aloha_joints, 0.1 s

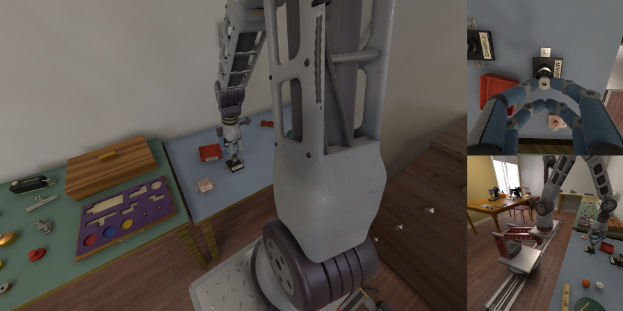R joints 11 21 126 0 33 167, 725 -84 91, 0 0 -100, -100 -4 0, 15, tips 18 -16 147, 18 15 146, -18 6 144, -18 -7 143. Torso joints 335. Base. Head -31 45. Camera 306 149 549, 61 -36 -71, -51 -86 0
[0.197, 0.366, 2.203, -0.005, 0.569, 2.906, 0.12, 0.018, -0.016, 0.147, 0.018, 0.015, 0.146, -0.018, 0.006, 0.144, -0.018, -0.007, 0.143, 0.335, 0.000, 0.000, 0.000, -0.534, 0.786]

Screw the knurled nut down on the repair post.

[0.199, 0.366, 2.204, 0.002, 0.567, 2.880, 0.00, 0.018, -0.010, 0.145, 0.018, 0.007, 0.144, -0.018, 0.002, 0.142, -0.018, -0.002, 0.141, 0.335, 0.000, 0.000, 0.000, -0.535, 0.784]
